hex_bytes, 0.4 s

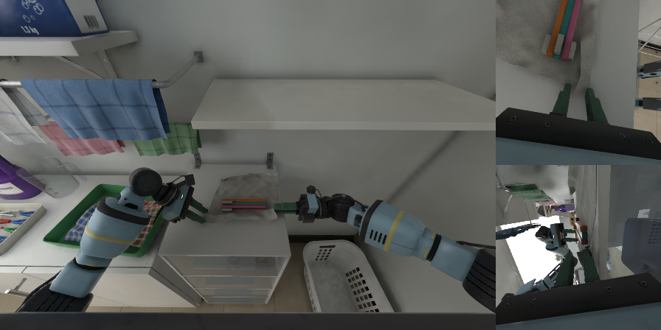R 100 493 312, -99 10 5, 11 98 14, 16. L -152 500 291, 58 82 -1, 0 0 -100, 26. Base. Head 0 43. Camera 1398, 0 68 73, 100 0 0

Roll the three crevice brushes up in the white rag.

7FD7FB82F800800800D9E7F47FB805800800800C29800800800800800
